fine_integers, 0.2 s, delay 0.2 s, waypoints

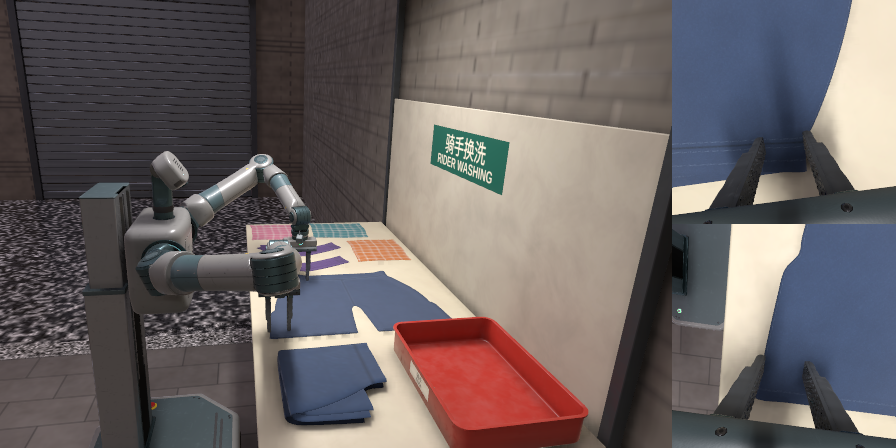R 412 -195 14, 0 0 -100, 100 0 0, 51. L 525 190 15, 0 0 -100, -100 0 0, 51. Base. Camera 304 -1551 775, 20 94 -29, 98 -19 4
41241,-19505,1438,22226,22163,63,5112,52506,19002,1504,-22198,22156,0,5110,0,0,0

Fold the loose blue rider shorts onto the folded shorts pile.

41574,-19526,1141,22133,22256,30,4139,52823,19031,1213,-22079,22315,48,4132,5,35,-1
